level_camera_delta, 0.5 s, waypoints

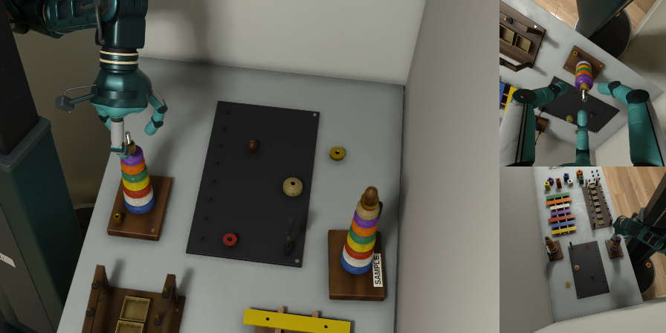R -196 1101 875, 0 100 0, 12 0 99, 55, tips 0 -36 153, 31 18 152, -31 18 152. Base. Camera 1332, 1 81 59, 100 -1 0

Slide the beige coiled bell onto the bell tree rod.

R558478508500489500504t500499500i502501500m498501500 B500500500
